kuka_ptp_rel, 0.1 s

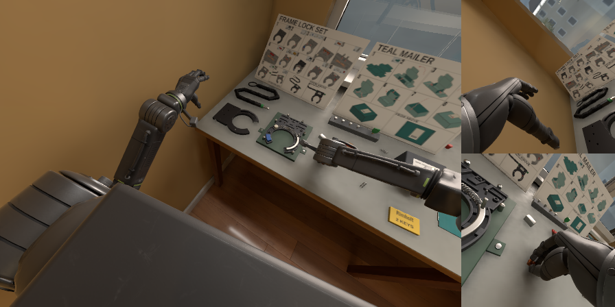R joints 76 32 -109 93 33 -73 110, 570 -163 793, 6 -3 -100, 88 -46 7, 5, tips 13 30 104, 20 47 105, 5 48 105, -8 34 53, -18 33 48. L joints -4 29 11 131 18 -46 15, 520 312 997, 70 0 -71, -71 -1 -70, 81, tips 13 10 103, 18 -89 104, 3 -90 105, -11 -90 102, -24 -88 86. Torso joints 709. Base. Camera 117 29 1365, 49 22 -84, 40 -91 0

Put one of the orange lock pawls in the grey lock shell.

R: GRIP(0.0)
R: SET_index({index_x 0.2, index_y 0.3, index_z -0.9})
R: SET_ring({ring_x 0.0, ring_y -0.1, ring_z -1.1})
